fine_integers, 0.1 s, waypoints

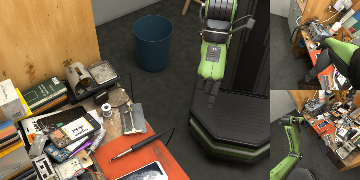R 578 -155 225, 0 0 -100, 100 0 0, 71, tips 15 -12 123, 15 105 124, 6 43 79, -10 40 71. Camera 1237 -159 991, -61 -20 -77, -26 96 -5
57779,-15483,22463,22219,22210,2,7142,1513,-1220,12301,1539,10511,12392,603,4331,7890,-1004,4015,7107

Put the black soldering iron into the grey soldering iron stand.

57788,-15464,22465,22216,22214,3,7037,1492,-1200,12307,1539,10411,12393,603,4331,7390,-1004,4015,6606
